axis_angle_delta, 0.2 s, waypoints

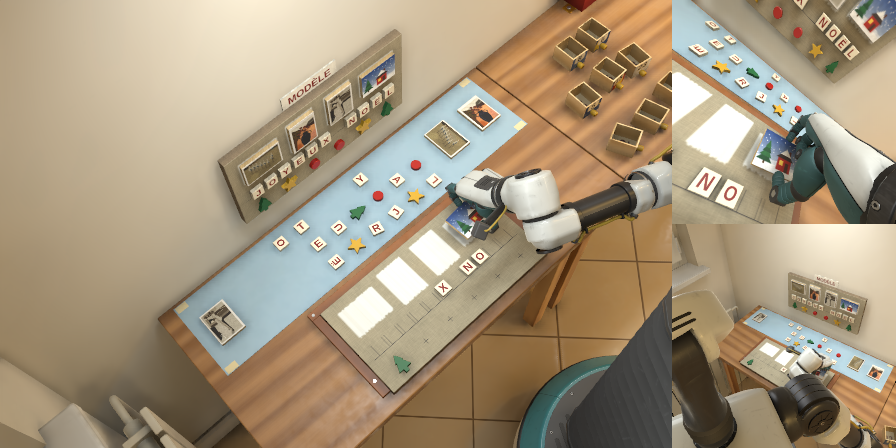R 342 -426 44, 0 0 -100, 50 -87 0, 32, tips 15 15 110, 16 79 112, 6 45 63, -10 43 56, -22 41 51. Base. Camera 623 213 1298, -2 -48 -88, -98 19 -8

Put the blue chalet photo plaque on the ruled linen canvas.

position: 0.1 0.0 -1.2; rotation: 0.68 0.37 -0.64 4.7; gripper: 1.7; thumb: 0.0 1.4 -0.4; index: 0.1 -1.2 -0.2; middle: 0.0 0.0 0.0; ring: 0.0 -0.1 0.0; little: 0.0 0.0 0.0
base: 0.0 0.0 0.0
